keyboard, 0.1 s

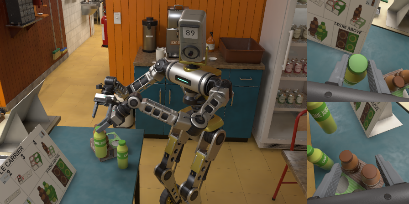R -271 735 1341, -20 64 -74, -96 0 27, 65. L -233 672 1120, -76 65 -2, -3 0 100, 35. Base. Camera 1744, 0 44 90, 100 -1 0

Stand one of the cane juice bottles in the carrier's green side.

R> a17 r9 w17 L> d10 r19 w22 e3 x35
